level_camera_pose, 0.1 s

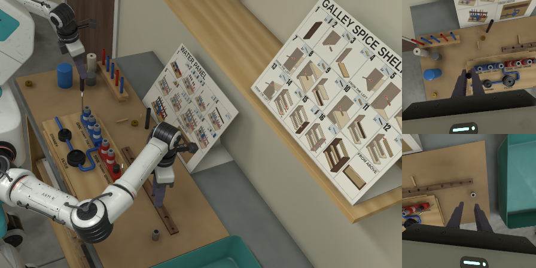R 60 1249 997, 0 100 -1, 20 -1 -98, 33. L -236 1214 1492, 22 97 13, 48 1 -88, 14. Base. Camera 1452, 11 69 71, 99 -15 0
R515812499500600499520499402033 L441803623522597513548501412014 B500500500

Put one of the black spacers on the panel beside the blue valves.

R515812499500600499520499402034 L441805623522597513548501412000
